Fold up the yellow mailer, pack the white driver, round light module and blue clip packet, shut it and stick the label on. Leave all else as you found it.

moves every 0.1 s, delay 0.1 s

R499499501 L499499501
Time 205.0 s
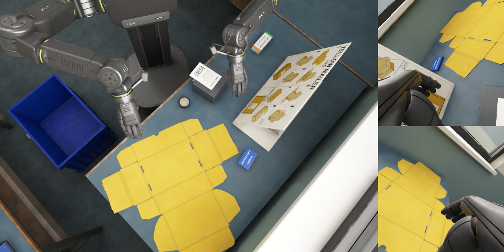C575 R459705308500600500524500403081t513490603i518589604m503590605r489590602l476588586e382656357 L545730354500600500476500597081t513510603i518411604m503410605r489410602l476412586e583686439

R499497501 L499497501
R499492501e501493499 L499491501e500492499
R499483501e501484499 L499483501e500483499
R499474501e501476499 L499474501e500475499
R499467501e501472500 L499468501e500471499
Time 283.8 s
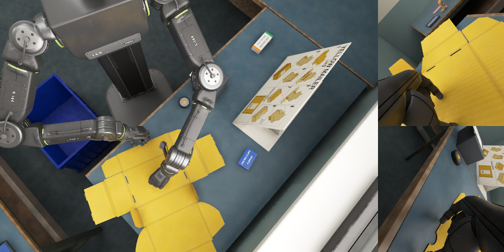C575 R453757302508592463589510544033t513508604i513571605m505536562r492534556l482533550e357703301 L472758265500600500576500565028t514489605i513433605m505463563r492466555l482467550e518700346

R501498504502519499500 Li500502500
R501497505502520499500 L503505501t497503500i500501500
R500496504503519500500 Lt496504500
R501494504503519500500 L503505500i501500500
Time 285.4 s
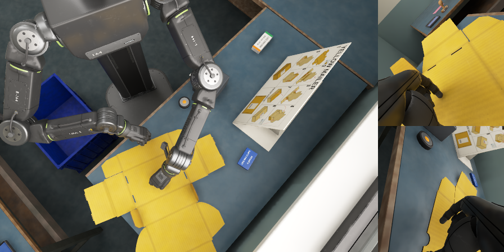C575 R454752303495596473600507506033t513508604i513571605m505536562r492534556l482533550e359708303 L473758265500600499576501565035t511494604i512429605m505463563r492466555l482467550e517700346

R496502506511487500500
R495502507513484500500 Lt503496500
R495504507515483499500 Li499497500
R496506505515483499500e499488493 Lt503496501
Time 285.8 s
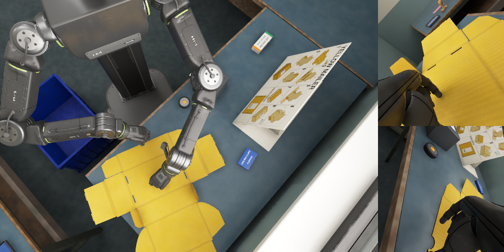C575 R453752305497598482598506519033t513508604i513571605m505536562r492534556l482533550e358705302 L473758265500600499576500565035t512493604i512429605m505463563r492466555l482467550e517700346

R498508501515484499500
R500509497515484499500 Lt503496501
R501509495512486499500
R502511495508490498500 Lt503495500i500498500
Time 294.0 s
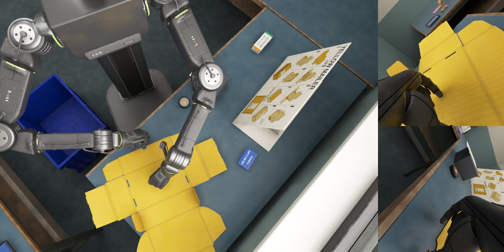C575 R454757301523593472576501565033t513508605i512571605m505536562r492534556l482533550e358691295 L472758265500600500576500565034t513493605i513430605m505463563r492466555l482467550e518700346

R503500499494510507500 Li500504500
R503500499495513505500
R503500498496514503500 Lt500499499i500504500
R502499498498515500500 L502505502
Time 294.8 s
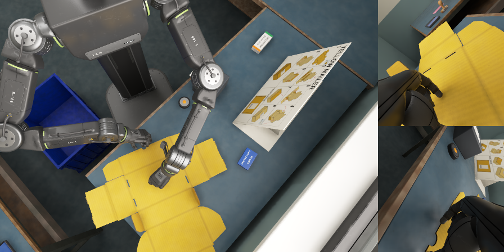C575 R455757299507592462591510541033t513508605i512571605m505536562r492534556l482533550e361695295 L472758265500600499576501565034t513493604i513429605m505463563r492466555l482467550e518700347

R501498504502519499500 L502505501
R500497505502520499500e502511505 Lt499498501
R500496505503519499500 L502505500
R501494504503519500500 Li499505501
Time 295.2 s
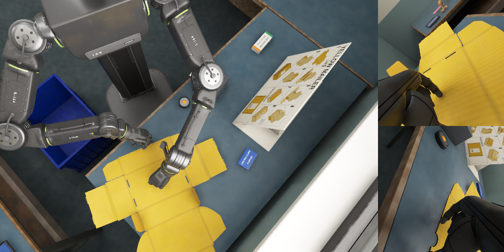C575 R455756300500593464598508520033t513508605i512571605m505536562r492534556l482533550e360700298 L473758265500600499576501565034t513492604i513429605m505463563r492466555l482467550e518700347

R502491501505515501500 L502505500
R504486497507510501500 L503505499
R504486494507504501500 Lt499497500i499503500
L503506499
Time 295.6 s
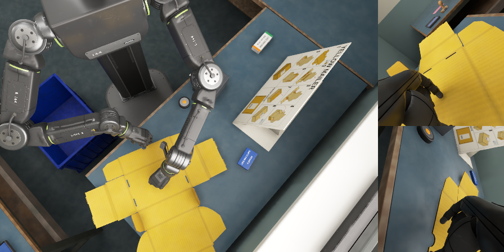C575 R455753300494595470600508504033t513508605i512571605m505536562r492534556l482533550e362701298 L472758265499600499576501565033t513492605i513431606m505463563r492466555l482467550e518700346

R501496498502500500500
Lt498497500i499502500
Li499501500
Lt497497500
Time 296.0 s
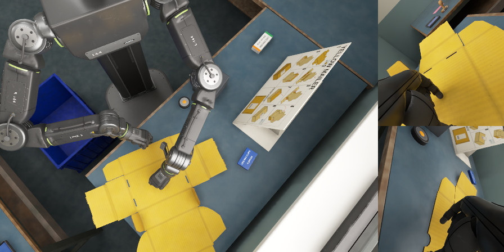C575 R455751300494596473600507504033t513508605i512571605m505536562r492534556l482533550e362700297 L473758265500600500576501565033t514492605i513431606m505463563r492466555l482467550e517700346

R497500500 Li499500499
R481497502500498500500 L502506503
R462495504499497500500 L500506505i499499499
R447494505499496500500 L498506510t496497499
R441496506499496499500 L495506515
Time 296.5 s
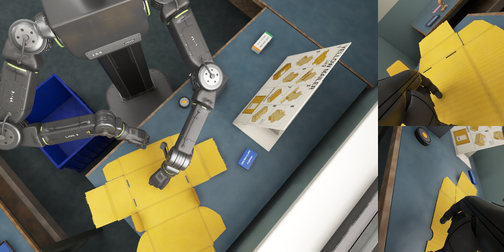C575 R450751300494596473600507506033t513508605i512571605m505536562r492534556l482533550e357698298 L473758265500600500576500565032t514491605i512430605m505463563r492466555l482467550e518700346

R440501507499495499500 L493506519i500500501
R440505507499495500500 L492506521t502500500
R441508507499495500500 L491506523t504502501i502502501
R444510507500496500500 L491506523t505503501e510502509
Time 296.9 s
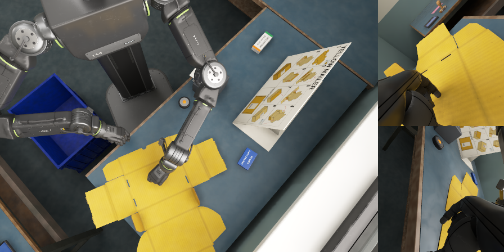C575 R431750302497596471599506511033t513508605i512571605m505536562r492534556l482533550e337689307 L471758269501600499575500566031t507489603i510427605m505463563r492466555l482467550e521700349

R461508505 L491506522t506503501i503505501
R479504503 L493506521t508503501i503505501
L494506517t508503501
L496506513t508503501i504506501
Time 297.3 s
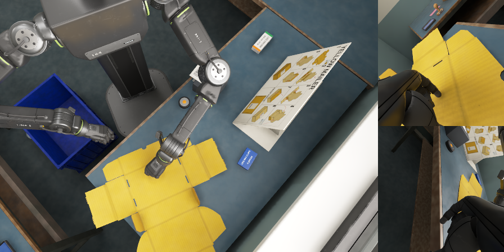C575 R416753304499596471599506514033t513508605i512571605m505536562r492534556l482533550e325681316 L468758275501600499575500566033t509490604i511427605m505463563r492466555l482467550e525700352

L497506509
Lt508503501i503506500
hold
Li502506500
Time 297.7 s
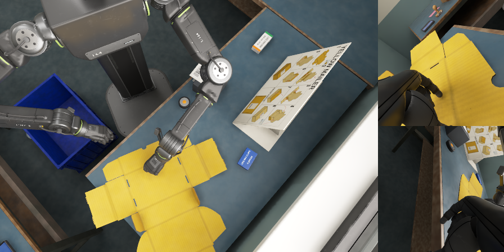C575 R415753304498596471599506514033t513508605i512571605m505536562r492534556l482533550e325681316 L467758278500600499575501566034t513493605i513429606m505463563r492466555l482467550e526701353

Lt505500500
hold
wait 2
R501500502 Lt504499500i501505500
Lt503499500
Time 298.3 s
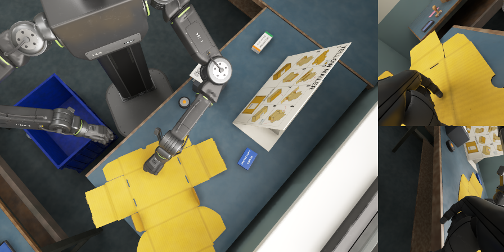C575 R415753304498596471599506514033t513508605i512571605m505536562r492534556l482533550e325681316 L467758278500600499576500565034t514493605i513430606m505463563r492466555l482467550e526701353

hold
R501499501 Lt503498500i500504500
hold
Lt503498500
Lt503498500
R502498494501504500500 L501499503501497500500i501505500
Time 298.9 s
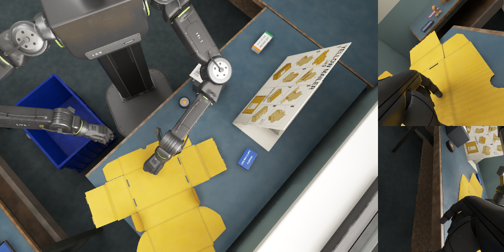C575 R416753304498596471599506514033t513508605i512571605m505536562r492534556l482533550e325681316 L467758278500600499576500565034t513493604i513429605m505463563r492466555l482467550e526701353

R505495483503511499500 L502486503502492500500
R508492473505517499500 L507477502503486501500t502498500
R509489469507521499500 L513472501504480501500t498500500i500499500
R509489467507522499500 L520478501504477501500i499496500
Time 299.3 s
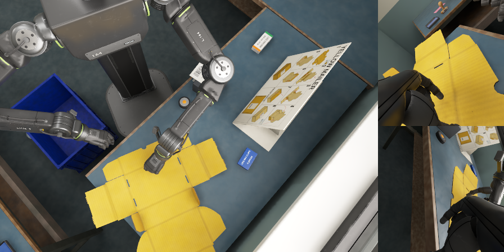C575 R417752298496597475600505502033t513508605i512571605m505536562r492534556l482533550e326682315 L468754278499600502569499573030t516491604i513434605m505463563r492466555l482467550e528700353

R509489467507523498500 L525486501504476501500t497501500
R509489466507523498500 L529493500504476501500
R509489466507523498500 L530496500504477502500
R509489466507522499500e515502486 L531497500504477502500e510496508
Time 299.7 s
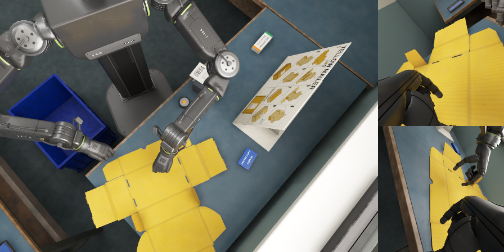C575 R420748287492599486597504476033t513508605i512571605m505536562r492534556l482533550e330683312 L476749278497600506546496589033t513492604i513430605m505463563r492466555l482467550e532697356

R509489466507522499500e516502485 L531497500504477502500
R510490466507522499500e517503485 L531496500504476501500
R510492466507523498500e518505486 L530497500504476501500
R511495466507523498500 L530497500504476501500
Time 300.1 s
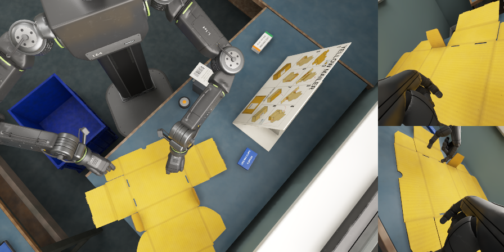C575 R423745275492600497588506452033t513508605i512571605m505536562r492534556l482533550e334684307 L486748278493599510520492598033t513492604i512430605m505463563r492466555l482467550e535696359

R512498467506523499500 L530497500504476501500
R514501467506522499500 L531497500504476501500
R515502467506522499500 L531497500504476501500
R515503467507523499500 L530497499504477501500
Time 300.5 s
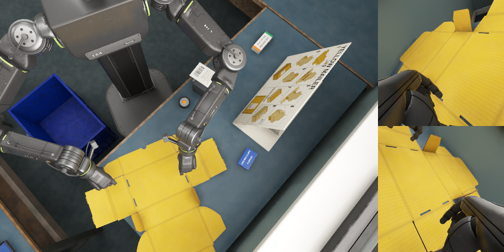C575 R427744264494600508572510431033t513508605i512571605m505536562r492534556l482533550e341686302 L496747278488599512493487599033t513492604i512430605m505463563r492466555l482467550e537696361

R514503467507523499500 L529498496504477501500
R514504468507523499500 L528500489504478501500
R514504468506522498500 L527504478504481501500
R516504463505519498500 L525513469503486501500
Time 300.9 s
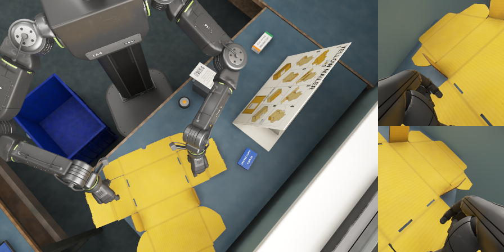C575 R432746252499598518552516416033t513508605i512571605m505536562r492534556l482533550e351689297 L506747275483598513467482593033t513492604i512430605m505463563r492466555l482467550e538695362

R519505456503514499500e542503485 L522524463
R521513453502508500500 L516527468
R521524455 L510519481
R515530467 L504510493
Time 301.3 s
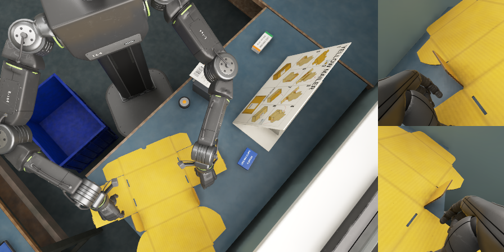C575 R438749238503597523538520410033t513508605i512571605m505536562r492534556l482533550e364691293 L513754264480597514459479589033t513492604i512430605m505463563r492466555l482467550e529696353

R508525483 L500507500
R501516498 L498507504
R497507508498500500500 L495505509
R493503515 L493502514
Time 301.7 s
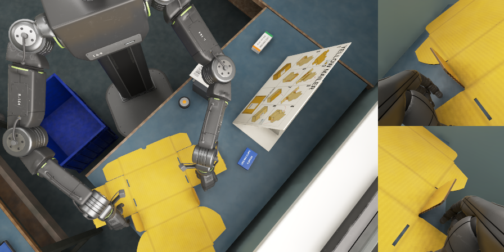C575 R441757232503597523538520410033t513508605i512571605m505536562r492534556l482533550e375694291 L514757263481597513459480589033t513492604i512430605m505463563r492466555l482467550e527697352

R491500520 L492500519e512501512
R489500525 L490500523500500500500
R488500529 L490500526
R487500530i501500501 L489500526
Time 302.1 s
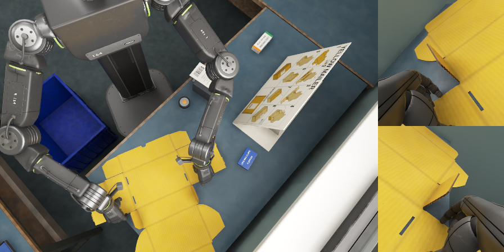C575 R438757238503598522538519409033t513508605i512571605m505536562r492534556l482533550e368695293 L511757269482598512459481589034t513492604i512429605m505463563r492466555l482467550e531698356

R487499529 L489500526
R489500525 L490500522
R491501520i501498500e487497504 L493500517
R494501513i500497500 L495500511
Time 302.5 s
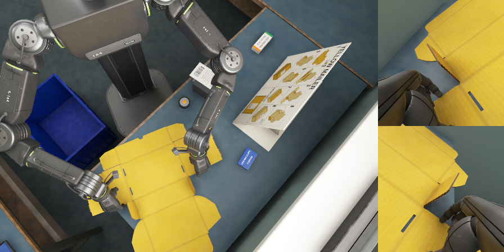C575 R434757247504598521538518409034t513508605i513572606m505536562r492534556l482533550e360695296 L507757277482598512459481589033t513492604i512429605m505463563r492466555l482467550e535700362

Li501501500
R499497502 L499496501
R501490498 L501490498i500502500
R502487497 L501486496
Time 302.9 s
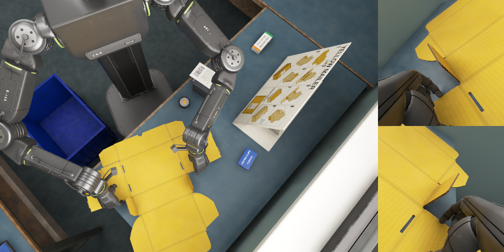C575 R433757249503597522538519409033t513508604i513570606m505536562r492534556l482533550e357694296 L507757278481597513459480589033t513492604i513429605m505463563r492466555l482467550e536700363

R502489498 Li499500500
Ri500501500 Li500499500
hold
hold
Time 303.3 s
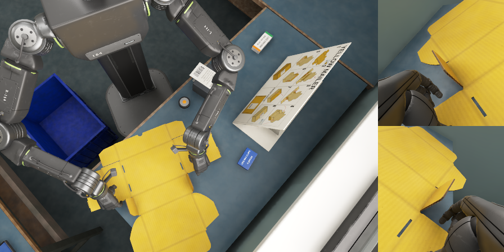C575 R434753248503597522538519409033t513508604i513570606m505536562r492534556l482533550e357693296 L507754277481597513459480589033t513492604i513430605m505463563r492466555l482467550e536698362

hold
L500499501
hold
R500499501 L501499501
L501499502
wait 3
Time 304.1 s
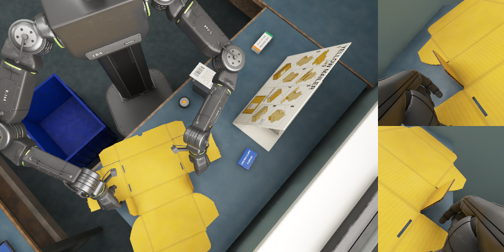C575 R434753248503597522538519409033t513508605i513571606m505536562r492534556l482533550e358693296 L507754277481597513459480589033t513492604i513430605m505463563r492466555l482467550e537698362

B499500500
B492500500
L500499501 B482500500
B477500500
B483500500
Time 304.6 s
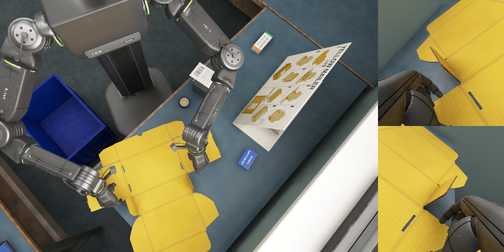C575 R432754252503597523538520410033t513508605i513571606m505536562r492534556l482533550e356693299 L506754281481597513459480589033t513492604i513429605m505463563r492466555l482467550e535698366

hold
hold
hold
hold
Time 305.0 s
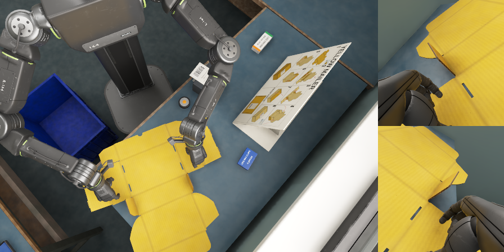C575 R431754255503597523538520409033t513508605i513571606m505536562r492534556l482533550e355693303 L504754284481597513459480589033t513492604i513429605m505463563r492466555l482467550e533698369

hold
hold
hold
hold
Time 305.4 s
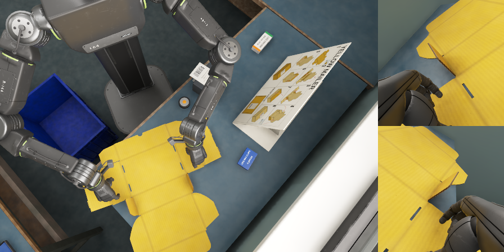C575 R430753255503597522538519409033t513508605i513571606m505536562r492534556l482533550e354693303 L504754285481597513459480589033t513492604i513429605m505463563r492466555l482467550e534698369

hold
hold
hold
R496492512497495501500 L491489508499504500500
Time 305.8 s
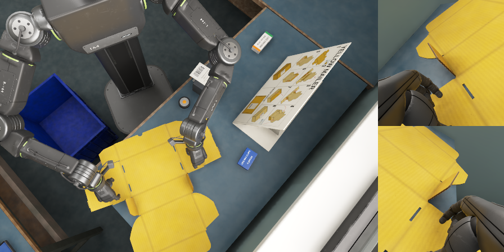C575 R431753255503597522538520409033t513508605i513571606m505536562r492534556l482533550e355693303 L504754284481597513459480589033t513492604i513429605m505463563r492466555l482467550e534698369

R492487522494490501500 L483481514498509500500
R490484528491484502500 L478478515497515499500
R490486529490481503500 L479481512497520499500
R491489528489479503500 L479487506497523499500
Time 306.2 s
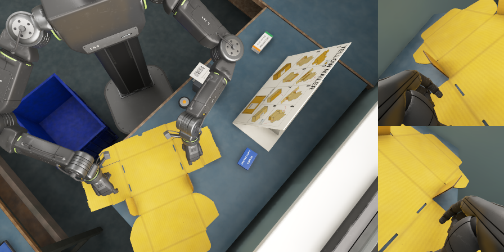C575 R428750261499599515548514413033t513508605i513571606m505536562r492534556l482533550e349691304 L499749288483598512469483593033t513492604i513429605m505463563r492466555l482467550e536697371

R492492528489479503500 L480491500496524499500
R492495529489479503500 L479495495496524499500
R492496530489479503500 L480497491496524499500
R491498530489479503500 L481499489496523499500
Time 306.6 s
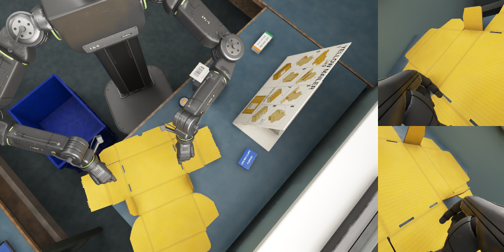C575 R425747270494600501567505426033t513508605i513571606m505536562r492534556l482533550e342689308 L492746288488599512496487599033t513492604i513429605m505463563r492466555l482467550e536696371

R492499530489479503500 L481500488495523499500
R492500530489479503500 L482501488495523499500
R493500530489479503500 L481502488495524499500e489497485
R492500530489479503500 L482502487495524499500
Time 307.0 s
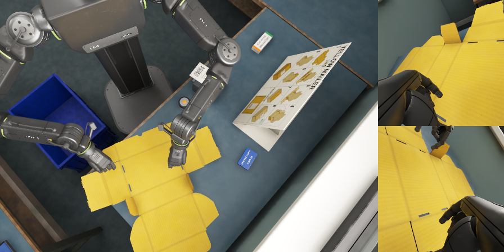C575 R423747279491599485583499445033t513508605i513571606m505536562r492534556l482533550e335687312 L486746283493599510523492597033t513492604i513429605m505463563r492466555l482467550e533696367

R492500529489480503500 L481502487495524499500
R492501530489480503500 L482501487495523499500
R492502529489479503500 L481501488496523499500
R491505529489479503500 L482501488496523499500
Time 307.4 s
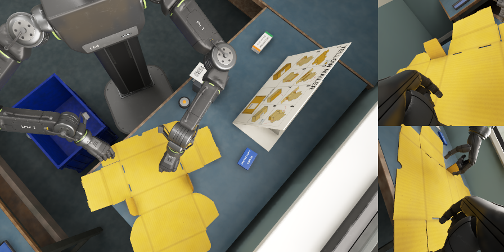C575 R420747288493595470594496466033t513508605i513571606m505536562r492534556l482533550e330686316 L480747278497600506549496587033t513492604i513429605m505463563r492466555l482467550e529695362

R491507528489479503500 L482501488495524499500
R490510527489479503500 L482502487495524499500
R490512526489479503500 L481504487495523499500
R491515524489479503500 L477514484497516499500
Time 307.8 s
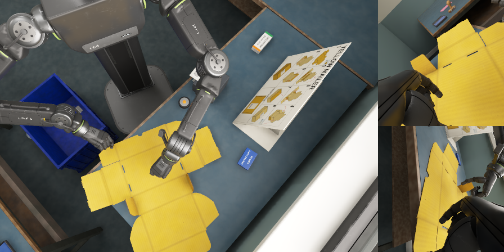C575 R417750297499590457600497491033t513508605i513571606m505536562r492534556l482533550e325684321 L474748274499600502571499571033t513492604i513429605m505463563r492466555l482467550e522696356

R491519522489480503500 L475524481498509499500
R493522517489479503500 L480527485499504499500
R494525512488480503500 L489523492
R498525504485486501500 L497516499
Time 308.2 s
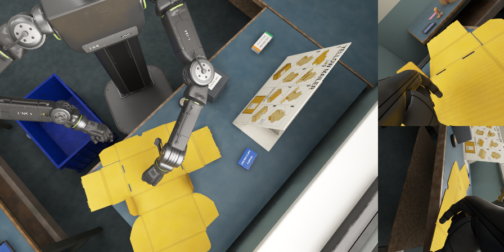C575 R415756303508584446599501516033t513508605i513571606m505536562r492534556l482533550e322684324 L466755268500600501579500562033t513492604i513429605m505463563r492466555l482467550e510698350

R501524500481492498500 L500511502
R504517494479497495500e504522505 L501506502
R505509491479498494500
R506501491485499495500
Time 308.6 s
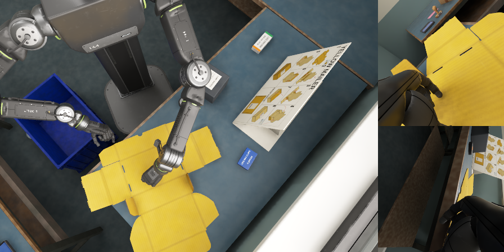C575 R415763302515570430597504525033t513508605i513571606m505536562r492534556l482533550e323690326 L466758268500600500579500561033t512492604i512429605m505463563r492466555l482467550e507700349

R505495492491500497500
R504491495496502500500 L501504501
R503489497499503502500
R504488497501503502500
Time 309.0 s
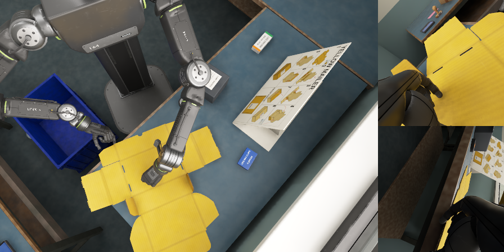C575 R416761299517562423597504524033t513508605i513571606m505536562r492534556l482533550e324693326 L466758267500600500579500562034t512493604i513430605m505463563r492466555l482467550e507700349

R505487496504503502500 Lt501499500
R508485495509503502500i499500499
R511483495513503503500i498501499
R515481496518504504500i498503499 Lt501499501i500500501
